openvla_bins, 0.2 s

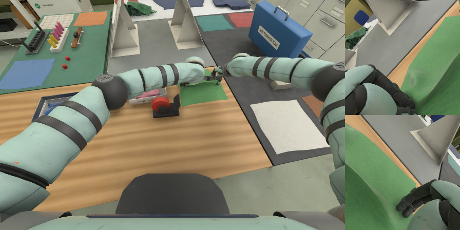R 238 -189 719, 0 52 86, -23 -83 50, 36, tips 13 15 104, 18 64 105, 3 64 105. L 67 -157 662, -1 49 87, 20 85 -48, 0, tips 12 -29 105, 17 -40 105, 4 -39 104. Base. Head 0 52. Camera 1351, 0 -52 -86

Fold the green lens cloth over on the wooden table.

128 128 128 130 128 128 87 128 128 128 128 128 128 128 128 128 128 128 128 128 128 128 0 128 128 128 128 128 128 128 128 128 128 128 128 128 128
